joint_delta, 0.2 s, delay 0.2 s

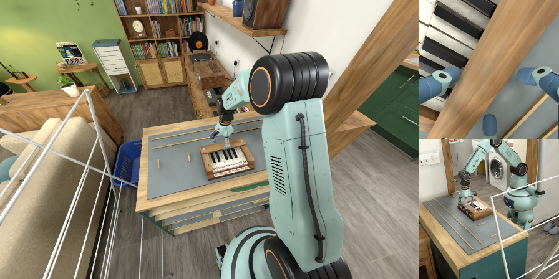R joints 1 33 98 0 44 -1, 517 -7 85, -1 0 -100, 100 1 -1, 71, tips 0 -44 146, 37 22 146, -37 22 146. Torso joints 317. Base. Head -14 49. Camera 45 191 687, 64 -16 -75, -25 -97 0

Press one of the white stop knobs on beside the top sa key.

R500479494500527500501t500500500i501500500m500500500 B500500500
